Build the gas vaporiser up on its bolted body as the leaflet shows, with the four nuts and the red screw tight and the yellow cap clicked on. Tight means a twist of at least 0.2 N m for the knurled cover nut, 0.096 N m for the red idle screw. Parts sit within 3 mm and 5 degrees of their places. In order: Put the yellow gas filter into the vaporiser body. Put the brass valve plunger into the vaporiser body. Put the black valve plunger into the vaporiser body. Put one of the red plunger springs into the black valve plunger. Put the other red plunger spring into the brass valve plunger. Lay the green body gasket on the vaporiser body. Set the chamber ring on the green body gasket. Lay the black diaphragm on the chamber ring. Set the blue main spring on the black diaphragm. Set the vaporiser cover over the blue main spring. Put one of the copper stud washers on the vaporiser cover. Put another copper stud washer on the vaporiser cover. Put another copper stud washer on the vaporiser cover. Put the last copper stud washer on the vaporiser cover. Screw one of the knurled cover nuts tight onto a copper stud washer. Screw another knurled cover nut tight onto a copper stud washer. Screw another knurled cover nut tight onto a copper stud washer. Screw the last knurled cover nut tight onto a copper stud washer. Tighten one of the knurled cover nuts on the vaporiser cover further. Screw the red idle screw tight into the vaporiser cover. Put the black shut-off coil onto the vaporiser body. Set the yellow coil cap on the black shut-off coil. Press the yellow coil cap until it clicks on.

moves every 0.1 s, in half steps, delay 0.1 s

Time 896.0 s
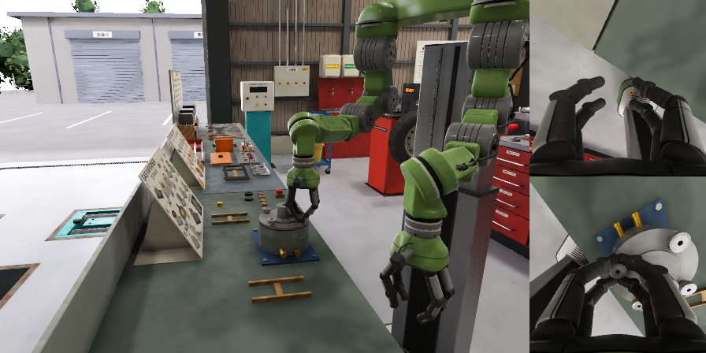C516 R528600492500600500404500528000t518494647i518506647m482506646r482494647e579537550 L571606394500600500435500576037t519527646i518474647m482474647r482527646e620541453

R500498502498548500500
R500498502498596500500
R501498504500620500500m500492497
R500498502500620500500t500506497i500490496m500491496r500509496
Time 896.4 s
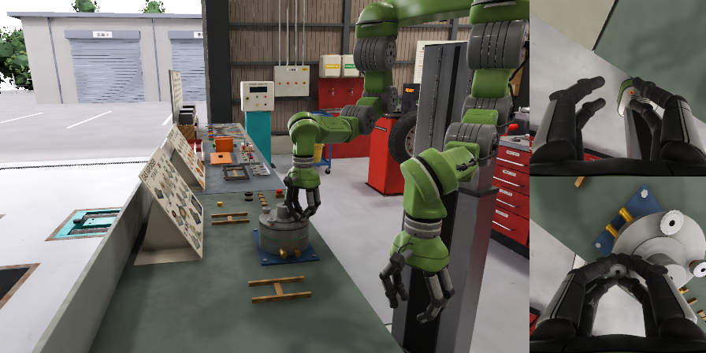C516 R528600492500600500424500566000t518494647i518506647m482506646r482494647e579539550 L570606394500600500435500576037t519527646i518474647m482474647r482527646e620541453

R500498502500622500500t500507497i500489495m500490496r500510496
R503498504500622500500m500489495r500511495
R501500504500622500500
R500500502500620500500
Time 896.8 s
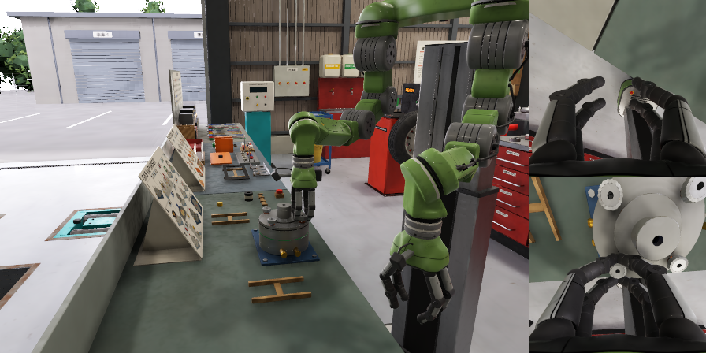C516 R528600492500600500501500600000t519494647i518505647m482506647r482494647e579543550 L570606394500600500435500576037t519527646i518474647m482474647r482527646e620541453

R502498502500620500500
R502498502500620500500
R500498502500622500500
R500498502500622500500
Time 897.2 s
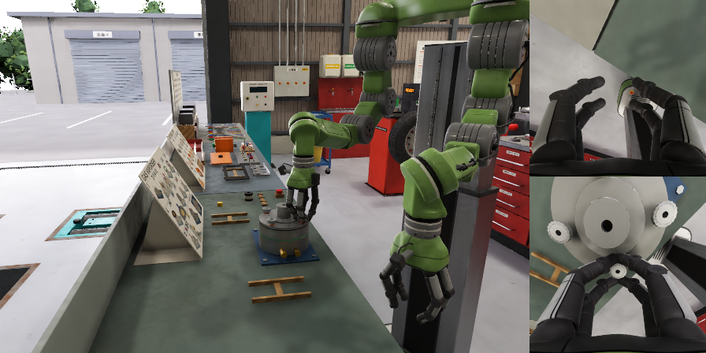C516 R528600492500600500576500565000t519494647i518505647m482506647r482494647e579546549 L570606394500600500435500576037t519527646i518474647m482474647r482527646e620541453

R500498502500622500500
R502498502500622500500
R502498502500620500500
R500498502500620500500
